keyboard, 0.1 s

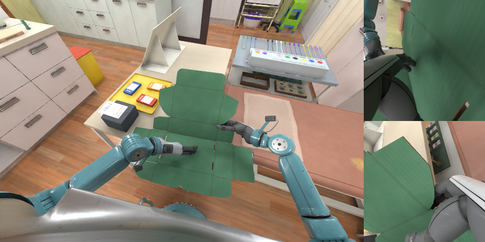R 157 468 319, -97 8 21, 21 64 74, 54, tips 15 14 124, 21 83 125, 4 83 125. L -24 553 262, 13 80 58, -98 3 18, 96, tips 14 37 105, 22 -131 107, 4 -130 108. Base. Head 12 54. Camera 553, 0 81 59, 100 0 0

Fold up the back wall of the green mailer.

R> a3 r3 s14 i4 l2 x4
